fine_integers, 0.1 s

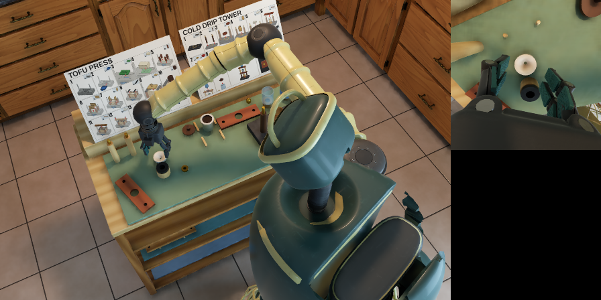R 782 -18 85, -1 0 -100, -83 -56 1, 70. Base. Camera -193 465 1627, 42 -36 -83, -71 -70 -6
78157,-1813,8486,27675,-14711,-178,6976,0,0,0

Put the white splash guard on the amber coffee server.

78212,-1828,7793,27720,-14751,-103,6975,2,4,5
